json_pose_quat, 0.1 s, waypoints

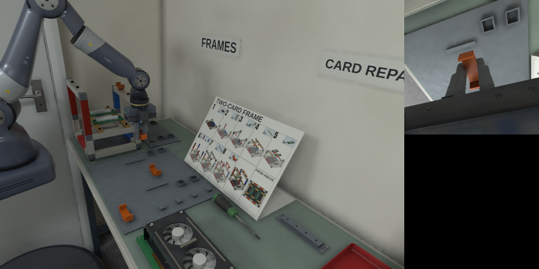R 460 -167 118, 0 -1 -100, 98 -22 0, 21. Base. Camera -63 -953 547, 68 61 -41, 68 -73 5
{"arm": {"position": [0.460, -0.167, 0.118], "rotation": [0.002, 0.780, 0.625, -0.002], "gripper": 0.021}, "base": [0.000, 0.000, 0.000]}

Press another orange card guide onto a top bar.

{"arm": {"position": [0.472, -0.134, 0.185], "rotation": [-0.003, 0.776, 0.631, -0.001], "gripper": 0.000}}
